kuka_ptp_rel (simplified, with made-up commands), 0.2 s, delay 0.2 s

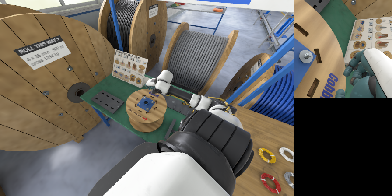R joints -11 56 115 38 -59 8, 424 -431 978, 4 -19 -98, 97 23 0, 15, tips 17 26 107, 17 68 108, 6 43 74, -10 40 66, -22 39 59. Torso joints 450. Base. Head -41 51. Camera 47 -56 1546, 47 -41 -78, -66 -76 0

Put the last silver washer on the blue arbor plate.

PTP_REL {A1 -1.28, A2 0.26, A3 -7.94, A4 7.48, A5 6.12, A6 -7.34}
GRIP(15.0)
